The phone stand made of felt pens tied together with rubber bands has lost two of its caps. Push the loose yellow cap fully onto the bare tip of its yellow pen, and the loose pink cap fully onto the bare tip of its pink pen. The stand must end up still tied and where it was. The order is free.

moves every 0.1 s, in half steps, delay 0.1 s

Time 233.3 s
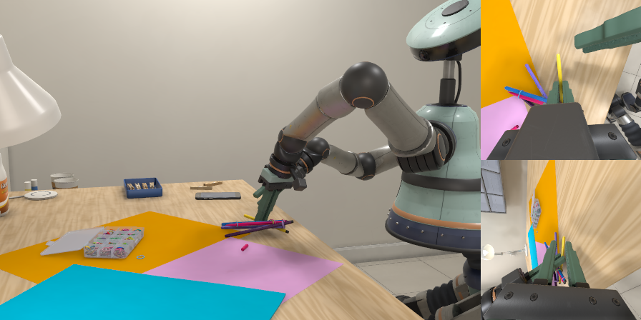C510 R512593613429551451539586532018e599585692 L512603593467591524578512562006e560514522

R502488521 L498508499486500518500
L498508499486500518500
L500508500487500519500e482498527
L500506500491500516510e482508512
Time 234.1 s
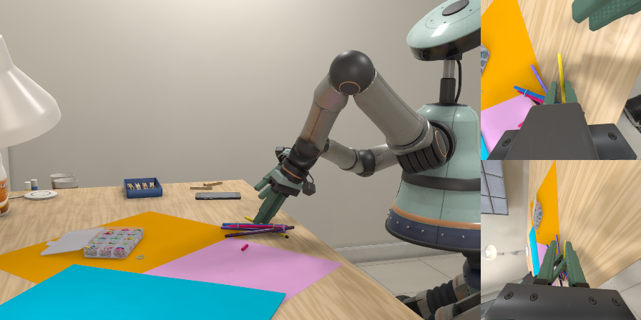C510 R512591617429551451539586532018e600583697 L512605593450586511573535558015e556508533

L508490501508500486500
L506480496511500485500
L504476495511500485500
L501474498511500485500
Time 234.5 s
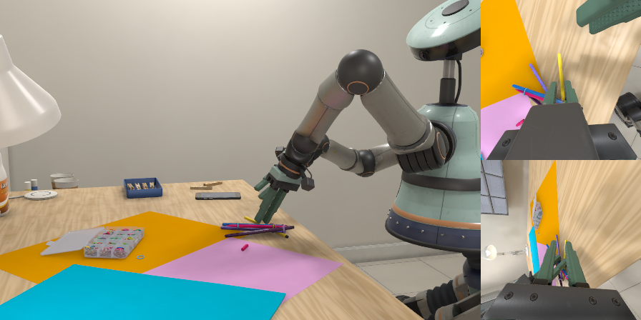C510 R512591617429551451539586532018e600584697 L513602592458589516576525560016e559508529

L500472500510500487500
L498478499508500491500
hold
hold
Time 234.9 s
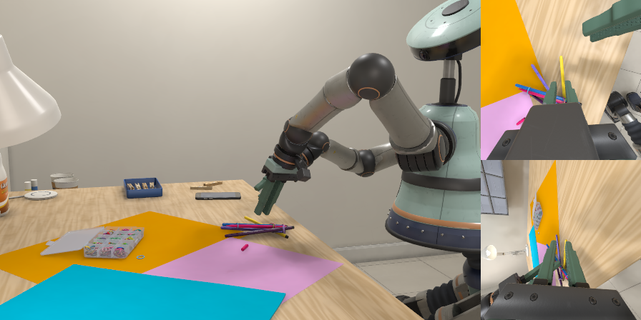C510 R512591617429551451539586532018e600584697 L513597592465591522577515562016e563510523

hold
hold
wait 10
R500500500501498503482 L500498500
R500500500506496507500 L502496501500494496500
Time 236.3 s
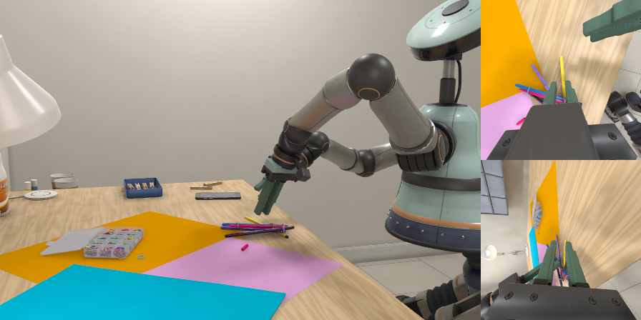C510 R512591617429551451539586532018e600584697 L513597592465591522577515562016e563510523

R500498500510492511500 L503494499500484491500
R499496497517486516500 L507494494499478488500
R501498494522482520500 L510492491498474486500
R500498491523482523500 L514492489496472485500
